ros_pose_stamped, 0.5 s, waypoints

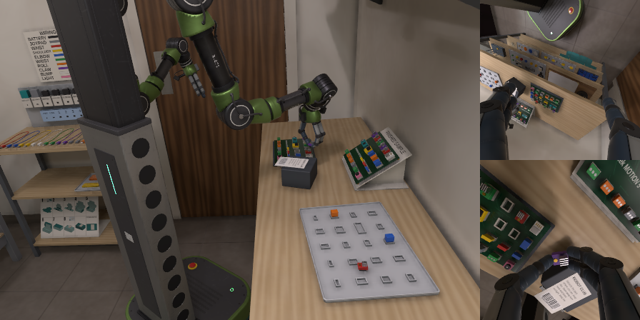R 478 -367 117, -1 -6 -100, -17 -98 6, 19, tips 0 -18 144, 12 18 146, -12 18 146. L 441 190 270, 0 -48 -88, 68 64 -35, 126, tips 0 75 145, 12 -74 147, -12 -74 147. Base. Camera -616 -990 679, 66 61 -44, 64 -76 -10
right_pose: {position: {x: 0.4783, y: -0.3666, z: 0.1170}, orientation: {x: 0.996, y: -0.084, z: -0.004, w: 0.032}}
right_gripper: {position: 0.0185}
right_thumb: {thumb_x: 0.0000, thumb_y: -0.0176, thumb_z: 0.1445}
right_index: {index_x: 0.0115, index_y: 0.0183, index_z: 0.1462}
right_middle: {middle_x: -0.0115, middle_y: 0.0178, middle_z: 0.1462}
left_pose: {position: {x: 0.4411, y: 0.1898, z: 0.2702}, orientation: {x: 0.353, y: 0.903, z: -0.231, w: 0.088}}
left_gripper: {position: 0.1261}
left_thumb: {thumb_x: 0.0000, thumb_y: 0.0752, thumb_z: 0.1454}
left_index: {index_x: 0.0115, index_y: -0.0741, index_z: 0.1465}
left_middle: {middle_x: -0.0115, middle_y: -0.0741, middle_z: 0.1465}
base: {forward: 0.0000, left: 0.0000, turn_left: 0.000}

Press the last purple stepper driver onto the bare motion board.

right_pose: {position: {x: 0.5830, y: -0.2894, z: 0.0668}, orientation: {x: 0.959, y: 0.280, z: 0.008, w: 0.027}}
right_gripper: {position: 0.0035}
right_thumb: {thumb_x: 0.0000, thumb_y: -0.0087, thumb_z: 0.1412}
right_index: {index_x: 0.0115, index_y: 0.0106, index_z: 0.1435}
right_middle: {middle_x: -0.0115, middle_y: 0.0103, middle_z: 0.1435}
left_pose: {position: {x: 0.4412, y: 0.1899, z: 0.2701}, orientation: {x: 0.353, y: 0.902, z: -0.231, w: 0.089}}
base: {forward: -0.0001, left: 0.0000, turn_left: 0.000}
